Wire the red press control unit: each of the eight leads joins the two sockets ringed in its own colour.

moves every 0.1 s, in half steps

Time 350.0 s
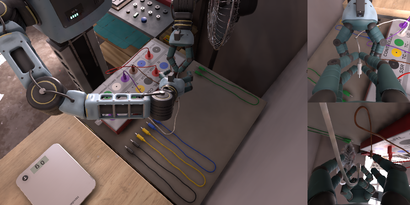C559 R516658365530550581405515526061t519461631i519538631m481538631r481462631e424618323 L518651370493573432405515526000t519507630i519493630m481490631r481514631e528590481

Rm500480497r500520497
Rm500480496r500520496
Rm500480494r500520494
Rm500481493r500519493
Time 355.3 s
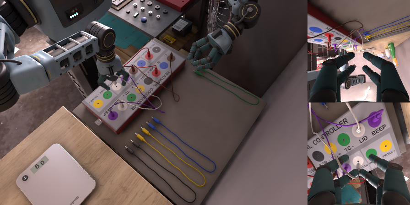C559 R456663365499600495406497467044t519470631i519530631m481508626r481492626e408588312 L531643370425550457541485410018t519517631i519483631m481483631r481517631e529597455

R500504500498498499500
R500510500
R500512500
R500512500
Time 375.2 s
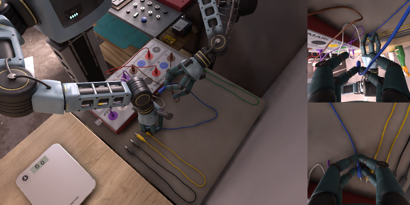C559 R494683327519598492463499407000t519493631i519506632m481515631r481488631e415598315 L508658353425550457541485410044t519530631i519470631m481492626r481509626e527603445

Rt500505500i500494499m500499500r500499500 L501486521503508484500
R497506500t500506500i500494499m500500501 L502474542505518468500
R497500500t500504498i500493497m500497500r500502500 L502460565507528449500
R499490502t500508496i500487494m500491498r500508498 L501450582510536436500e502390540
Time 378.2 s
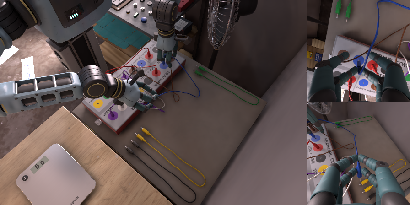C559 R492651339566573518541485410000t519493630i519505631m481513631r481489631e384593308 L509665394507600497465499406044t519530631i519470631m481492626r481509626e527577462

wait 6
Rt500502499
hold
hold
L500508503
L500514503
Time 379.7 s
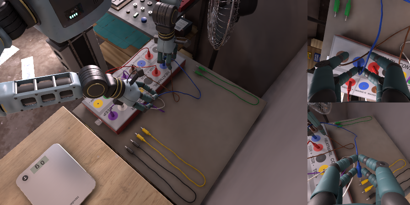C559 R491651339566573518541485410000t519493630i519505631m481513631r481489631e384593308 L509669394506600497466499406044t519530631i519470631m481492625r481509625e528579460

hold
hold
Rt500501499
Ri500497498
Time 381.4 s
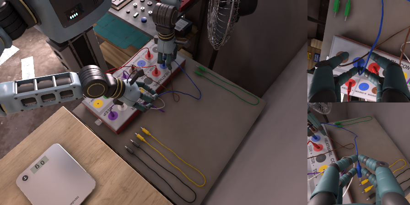C559 R492651339566573518541485410000t519492630i519505631m481513631r481489631e384593308 L509669394507600497465499406044t519530631i519470631m481492625r481509625e528579461

Lm500487502r500513502
Lm500482505r500519505
Lm500480504r500520504
Lm500480503r500520503
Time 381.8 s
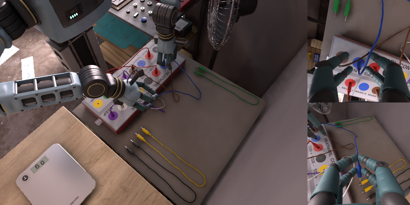C559 R492651339566573518541485410000t519492630i519505631m481513631r481489631e384593308 L509669394507600497465499406044t519530631i519470631m481478628r481523628e528579460

Lm500479501r500521501
Lm500484501r500516501
Lm500489501r500511501
Lm500493501
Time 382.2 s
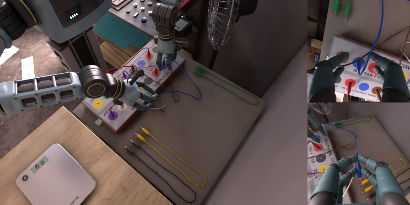C559 R492651339566573518541485410000t519492630i519505631m481513631r481489631e384593308 L509669394507600497465499406044t519530631i519470631m481455630r481546631e528579460

hold
hold
hold
L499468502t500512500i500488500m500506500r500494500
L499432502t500520500i500479500m500498500r500502500
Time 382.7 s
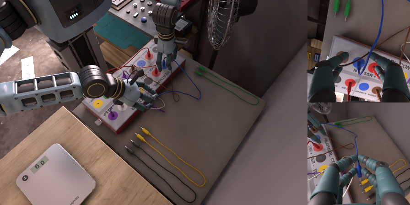C559 R492651339566573518541485410000t519492630i519505631m481513631r481489631e384593308 L509669394507600497465499406045t519531631i519470631m481451631r481548631e527579461

L499388502t500518500
Ri500497498 L500364497500498503500e484450536
L504370475498490519500e488466521
L510396449496478540500e497492500
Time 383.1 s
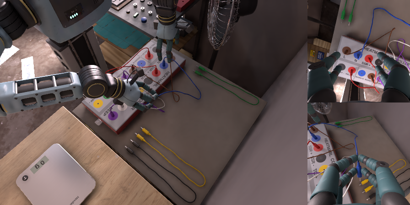C559 R491651339566573518541485410000t519492630i519505630m481513631r481489631e384593308 L509649393505600496467498406084t519550631i519450631m481450631r481550631e525572466

L515442420492468561500e508526473
L519482403490462574500
L518508394487458580500
L517520393486456581500
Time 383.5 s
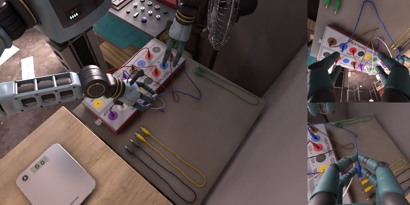C559 R492651339566573518541485410000t519492630i519505630m481513631r481489631e384593308 L511642378469594489489485402085t519550631i519449631m481450631r481550631e527578461

L512526392486454581500
L506530390485454580500
L497534385486454578500
L486540386487456577500
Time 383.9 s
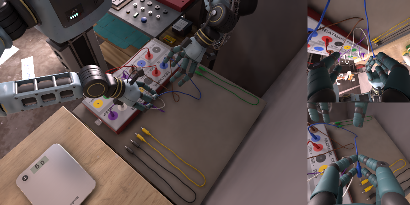C559 R492651339566573518541485410000t519492630i519505630m481513631r481489631e384593308 L512646360435571471522481404085t519551631i519449631m481450631r481550631e528594449

L465546403491466557500
L451546427493478535500
L457534458
L474518482498494506500
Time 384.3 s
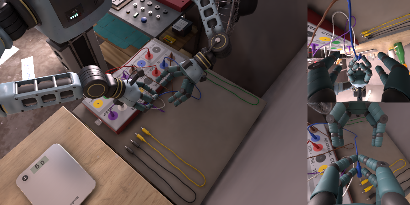C559 R492651339566573518541485410000t519492630i519505630m481513631r481489631e384593308 L505652345425551458540485410085t519551631i519449631m481450631r481550631e525606440

hold
hold
hold
hold
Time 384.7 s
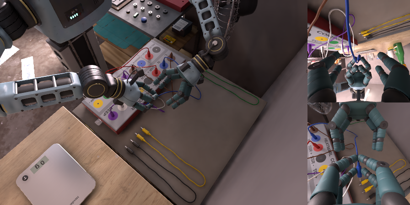C559 R492651339566573518541485410000t519492630i519505630m481513631r481489631e384593308 L504653345425550457541485410085t519551631i519449631m481450631r481550631e524607440

L476514491t500495500i500504500m500505500r500495500
L458526482t500496500i500501500m500502500r500499500
L451530478t500489500i500516500m500517500r500484500
L458524482t500495500i500504500m500505500r500495500
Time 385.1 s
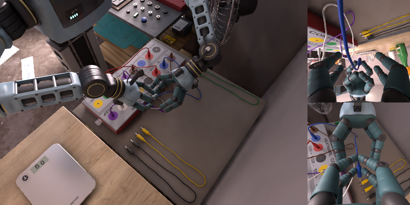C559 R492651339566573518541485410000t519492630i519505630m481513631r481489631e384593308 L499657342425550457541485410070t519543631i519457632m481458631r481542631e523609438

L475514490t500495500i500504500m500505500r500496500
Lt500495500i500506500m500507500r500494500
L496502502t500481497i500528495m500528495r500472495
Lt500499500i500502500m500501500r500499500
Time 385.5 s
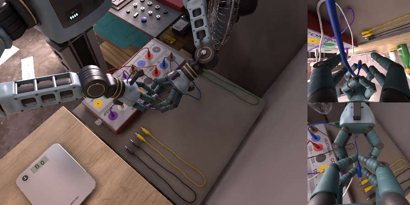C559 R492651339566573518541485410000t519492630i519505630m481513631r481489631e384593308 L496658340425550457541485410053t519535631i519466631m481468631r481533631e523610437

Li500495500
hold
Lm500493500r500506500
Lt500493500i500507500m500508500r500493500
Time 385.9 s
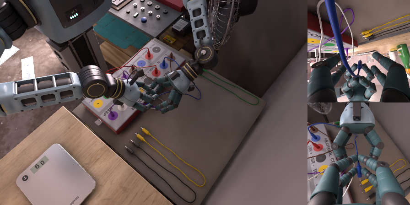C559 R492651339566573518541485410000t519492630i519505630m481513631r481489631e384593308 L496658340425550457541485410061t519538631i519462631m481462631r481538631e523610437

Lt500491500m500513502r500486501
Lm500520497r500480497
Lt500497500m500520496r500480496
Lm500520494r500480494
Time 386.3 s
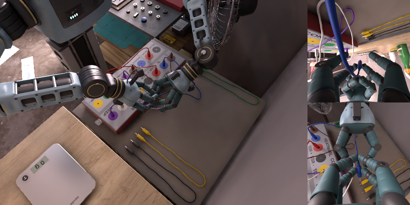C559 R492651339566573518541485410000t519492630i519505630m481513631r481489631e384593308 L496658340425550457541485410045t519530631i519469631m481480630r481520630e523610437

Lm500519493r500481493
Lm500518491r500482491
Lm500517490r500483490
Lm500517490r500483490
hold
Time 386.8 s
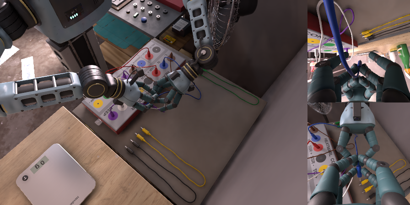C559 R492651339566573518541485410000t519492630i519505630m481513631r481489631e384593308 L496658340425550457541485410044t519530631i519470631m481492626r481509626e523610437

hold
hold
Ri500496499
hold
L499496504
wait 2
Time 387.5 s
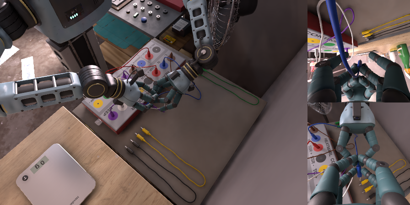C559 R492651339566573518541485410000t519492630i519505631m481513631r481489631e384593308 L496658340425550457542485410044t519530631i519470631m481492626r481509626e523609437

hold
R487486500t500502500i500497498r500505498
R475474496t500499500i500501499m500497498r500503498
R463462486502508504500t500491501i500510500m500501499r500498499
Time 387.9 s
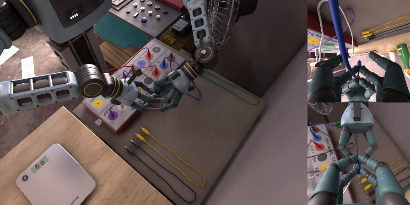C559 R490650338566573518541485410000t519492630i519506630m481511630r481491630e382592308 L497658341425550457541485410044t519530631i519470631m481492626r481509626e523609437

R459462475505520509500t500486501i500516501m500506501r500493501 L497496507500502497500
R471484459509542520500t500489501r500492501 L494488526503508487500e508468512
R490512448512562530500t500495500i500508501 L493476553505518471500
R506534441514576537500i500502500 L489462584510528452500
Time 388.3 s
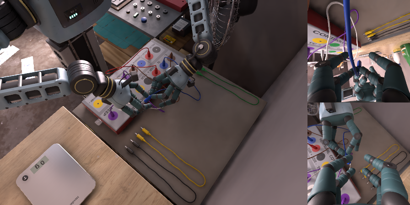C559 R485647331560580507519494402025t519479631i519520631m481516631r481484631e378590308 L495656345428558462535483408044t519530631i519470631m481492626r481509626e524605439

R516546438516582538500t500501500e580480500 L486452607515536440500
R517550437516584538500t500502500i500499500m500501500 L482446619517542431500
R516554436516584538500 L480442625518544430500
R511562435514584540500i500498500 L477442625517544427500
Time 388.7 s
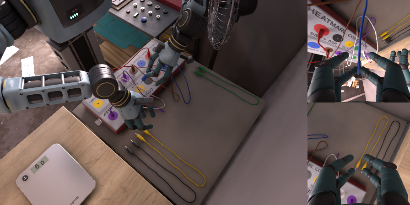C559 R488656319540591491472503404022t519481631i519519631m481517631r481483631e391588309 L493648365449584482507483402044t519530631i519470631m481492626r481509626e527586448

R510572436513582538500t500501500 L474444625519544428500
R508586448511568532500 L473448624519544428500e464386532
R506596461508552525500t500501500 L471458623519544428500
R503592477504532514500t500501500i500499500 L472482616518540433500
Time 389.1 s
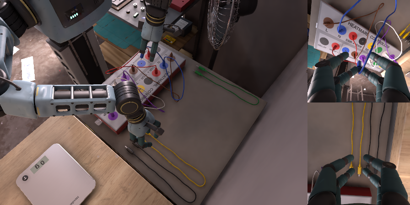C559 R489669311519597487441501419020t519482631i519518631m481517631r481483631e405592311 L490641382480598498481494402044t519530631i519470631m481492626r481509626e522567455

R500576490 L473512604515536440500
R498550499 L481552572512524459500
L489582540507514478500
L493598518
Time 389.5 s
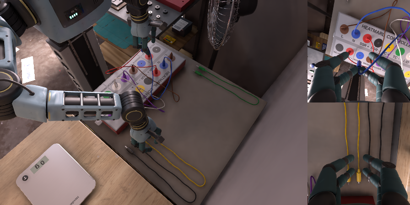C559 R488679310516598486435500424019t519483631i519517631m481517631r481483631e409596312 L487649396508599506466508406044t519530631i519470631m481492626r481509626e517560453

L493596509e503528451
L484574513e500520462
L476548517
L478524515
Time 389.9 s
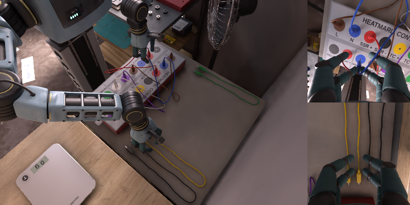C559 R489679310516598486435500424019t519483631i519517631m481517631r481483631e409596312 L485661398508599507465509407044t519530631i519470631m481492626r481509626e517563446

hold
hold
hold
hold
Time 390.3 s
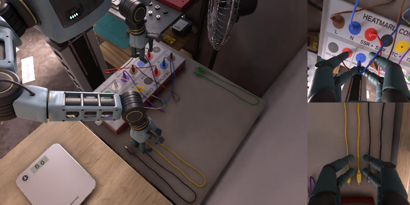C559 R489679310516598486435500424019t519483631i519517631m481517631r481483631e409596312 L484662398508599506465509407044t519530631i519470631m481492626r481509626e517564445

hold
R499510502 L502508501493500502500
R498520503 L503516500488500503500
R490522510 L502518501
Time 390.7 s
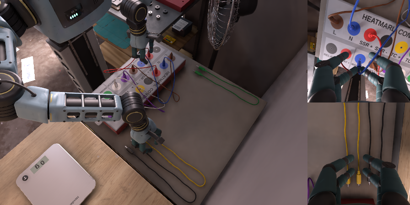C559 R489681310516598486435500424019t519483631i519517631m481517631r481483631e409597312 L484664398507600503465505406044t519530631i519470631m481492626r481509626e518564446

R481516518 L500514500493502502500
R473506524 L499512502
R469502526 L499510502
R475504521
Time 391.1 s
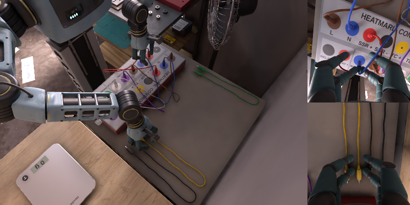C559 R484683313516598486435500424019t519483631i519517631m481517631r481483631e407597311 L484666398507600501465503407044t519530631i519470631m481492626r481509626e519565446

R483510515
hold
hold
hold
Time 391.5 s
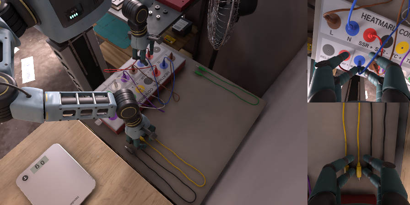C559 R483683314516598486435500424019t519483631i519517631m481517631r481484631e406597311 L484666398506600501465503407044t519530631i519470631m481492626r481509626e519565446

R498506503t500504501i500495500m500496501r500504501 L499508502
R498508503 L499514502
Rt500505500i500494500m500496500 L499522502
Rt500506500i500494500m500494500r500506500 L499524502
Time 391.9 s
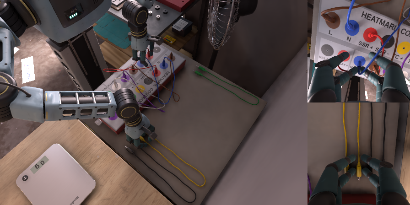C559 R483683314516598486435500424010t519487632i519513631m481516632r481485632e406597311 L484667398506600501465503407044t519530631i519470631m481492626r481509626e519566445

Rt500506500i500494500r500506500 L500526500
Rt500506500i500494500m500494500r500506500 L500526500
Rt500506500i500495500m500496500r500507500 L502524501
Rt500502499i500498499m500496499r500504499
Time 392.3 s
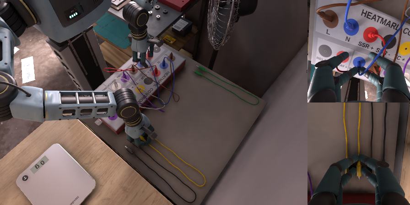C559 R483683315516598487435500424000t519494632i519507632m481513632r481487632e406597311 L484669398506600501465503407044t519530631i519470631m481492625r481509625e519568444

Rt500504497i500494496m500492496r500509496
Rt500503498i500495497m500493497r500507497
hold
hold
R497500500e502494501
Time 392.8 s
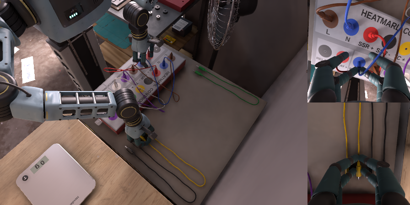C559 R483683315516598487435500424000t519494631i519507631m481512631r481487631e406598311 L484669398505600501465502407044t519530631i519470631m481493624r481509625e519568444

R498492499e502486501
R506474492e502482501
R516456487498498499500
R525430492498486493500
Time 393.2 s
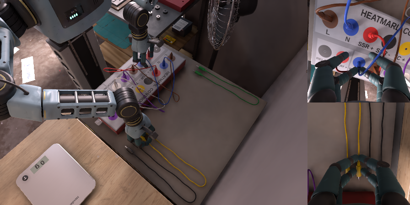C559 R484679313516598486436500423000t519494631i519507631m481512631r481488632e406595311 L484669398505600501464503407044t519530631i519470631m481492624r481509624e519568445

R528418500493470487500
R525418520490450477500t500502499
R517426537485436470500
R507440549485428468500
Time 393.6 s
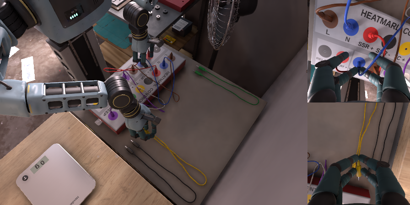C559 R489666316533594488460502408000t519494631i519506631m481512631r481488632e400591310 L484669398505600501464503407044t519530631i519470631m481492624r481509624e519568445

R502448555485424465500
R498454557485424465500i500497499
R494456559485424465500e433500495
R492460558485424465500e436500497
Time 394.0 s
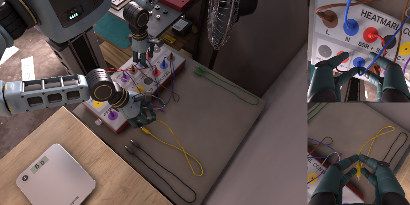C559 R489659325552586497497498400000t519494631i519507631m481512631r481488632e389591308 L484669398505600501464503407044t519530631i519470631m481492624r481509624e519568445

R492462558486424466500i500496498
R494468549488432470500t500502499
R494472539490446474500
R496482525494466482500
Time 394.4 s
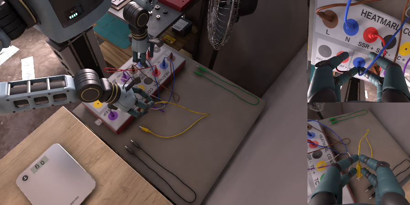C559 R488652334565574515537486408000t519494631i519506631m481512631r481488632e381591308 L484669398506600501464503407044t519530631i519470631m481492624r481509624e519568444

R497490513498482490500
R499498507
hold
hold
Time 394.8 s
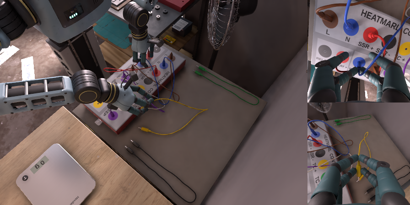C559 R488651335566573518541485410000t519494631i519506631m481512631r481488632e379592308 L484669398506600501464503407044t519530631i519470631m481492624r481509624e519568444

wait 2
Ri500497499
R502500501
hold
Ri500497498
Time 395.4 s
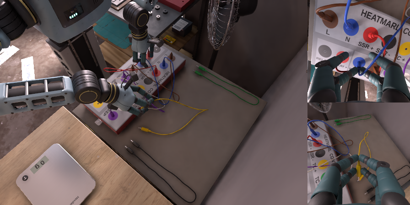C559 R488651335566573518541485410000t519494631i519507631m481512631r481488632e379592308 L484669398506600501464503407044t519530631i519470631m481492624r481509624e519568444

R500500503
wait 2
Rt500501499
L500510503
L500504503
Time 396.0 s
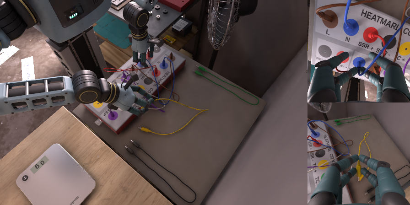C559 R488652335566573518541485410000t519493630i519507630m481512631r481488632e379592308 L484669398506600501464503407044t519530631i519470631m481492624r481509624e519568444

Rt500502499 L500500503
L499496502
L499496502
hold
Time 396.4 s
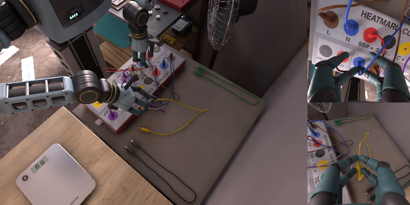C559 R488652335566573518541485410000t519493630i519507630m481512631r481488632e379592308 L484669398506600501465503407044t519530631i519470631m481492625r481509625e519567445

hold
hold
hold
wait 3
Lm500489500r500509499
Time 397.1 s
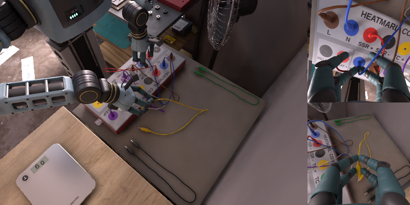C559 R488652335566573518541485410000t519493630i519507630m481512631r481488632e379592308 L484669398507600501465503407044t519530631i519470631m481492626r481509626e519567444

Lm500487502r500512501
Lm500481505r500518504
Ri500496499 Lm500480504r500520504
Lm500480503r500520503
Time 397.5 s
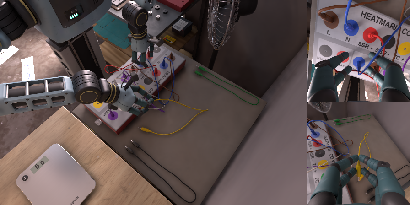C559 R488652335566573518541485410000t519493630i519507630m481512631r481488632e379592308 L484669398507600501465503407044t519530631i519470631m481473629r481528629e519567444

Lm500479501r500521501
Lm500483501r500515501
Lm500487501r500511501
Lr500507501
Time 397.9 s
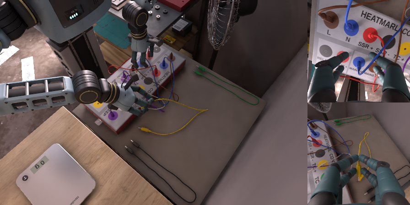C559 R488652335566573518541485410000t519493630i519506630m481512631r481488632e379592308 L484669398507600501465503407044t519530631i519470631m481454631r481545630e519567444

Lr500504501
hold
hold
L499470502t500512500i500488500m500506500r500493500
L499434502t500521500i500480500m500498500r500502500
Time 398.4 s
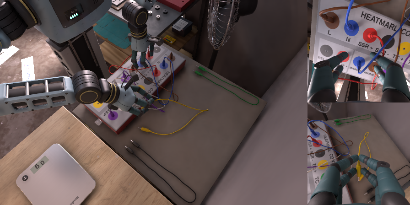C559 R488652335566573518541485410000t519493630i519506630m481512631r481488632e379592308 L484666398507600501465503407055t519536631i519465632m481455631r481545631e519567445

L499390502t500518500m500496500e491452559
L501364498500498503500m500493500r500505500
Ri500497499 L517370473497488520500r500503500
L536398439493476541500
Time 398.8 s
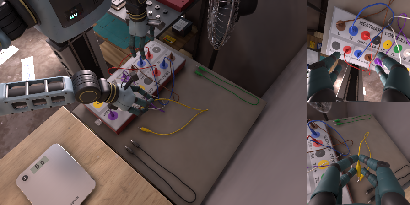C559 R488651335566573518541485410000t519493630i519506630m481512631r481488632e379592308 L485646395502600499468500405084t519550631i519451631m481449631r481550631e518560456

L555442406490466561500m500500499
L567482387488460572500
L570508377486456578500i500499500
L572522375486454578500
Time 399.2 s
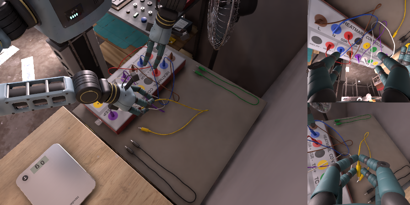C559 R488652335566573518541485410000t519493630i519507631m481512631r481488632e379592308 L494642377463592490492486401084t519550631i519450631m481450631r481550631e525572457

L567526374483452579500
L561530372483452579500e510614436
L551536369483452579500
L537542368484454574500
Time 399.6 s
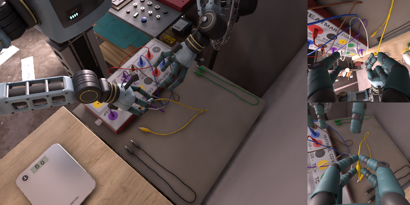C559 R488652335566573518541485410000t519493630i519507631m481512631r481488632e379592308 L504646355432567470525482405085t519550631i519450631m481450631r481550631e527591447

L505546388488464557500
L474546418493476535500
L465534454
hold
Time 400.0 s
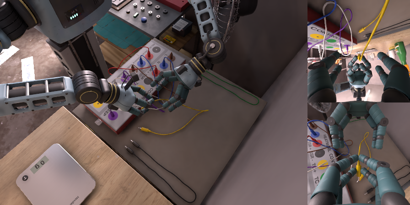C559 R488652335566573518541485410000t519493630i519507631m481512631r481488632e379592308 L501652341424551458540486410085t519550631i519450631m481450631r481550631e523604437

hold
hold
hold
hold
